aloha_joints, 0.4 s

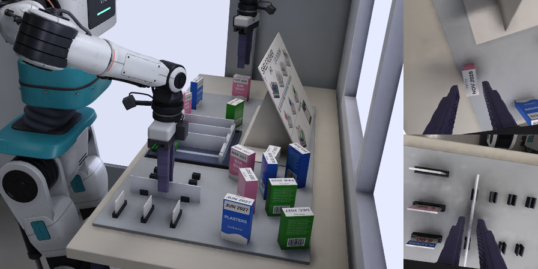R joints 104 58 -125 120 -94 67 -115, 377 -265 48, -1 0 -100, 7 100 0, 22. L joints 94 64 -94 83 92 -90 3, 495 436 147, 1 0 -100, -26 -97 0, 42. Torso joints 389. Base. Camera 584 -1228 632, -12 90 -42, 99 15 5
[1.643, 1.119, -1.633, 1.441, 1.600, -1.572, 0.056, 0.33, 1.819, 1.012, -2.175, 2.092, -1.648, 1.169, -2.013, 0.17, 0.389, 0.000, 0.000, 0.000]

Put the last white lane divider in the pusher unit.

[1.642, 1.119, -1.633, 1.440, 1.600, -1.572, 0.056, 0.33, 1.810, 1.011, -2.178, 2.087, -1.656, 1.161, -2.021, 0.00, 0.389, 0.000, 0.000, 0.000]
